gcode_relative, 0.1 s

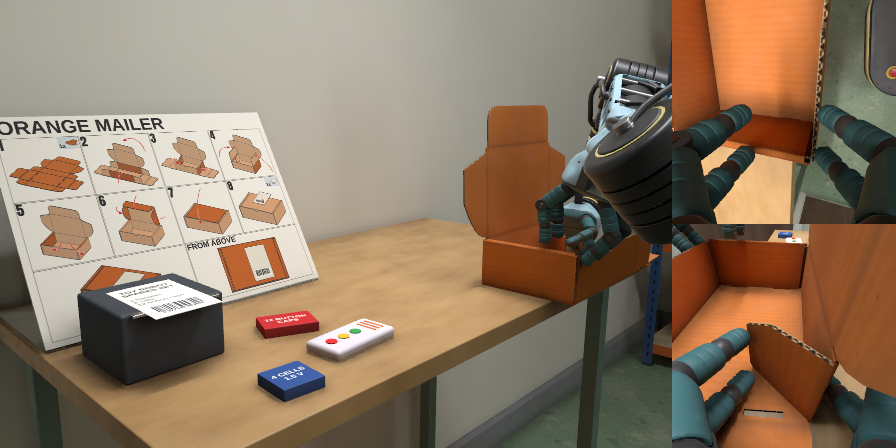R 443 -95 811, 9 95 -30, 100 -8 4, 48, tips 19 -32 131, 19 32 131, -19 31 131, -19 -32 131. L 362 84 863, 30 -12 -95, -94 14 -32, 47, tips 19 32 131, 19 -31 130, -19 -32 131, -19 33 131. Base. Camera 120 947 1057, 60 -78 -19, -80 -61 -1

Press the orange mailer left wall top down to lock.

T1 G91 G1 X0.0 Y0.0 Z0.0 A0.0 B0.0 C0.0 S33.2
T2 G91 G1 X0.8 Y-0.1 Z-3.0 A0.0 B0.0 C0.0 S47.3
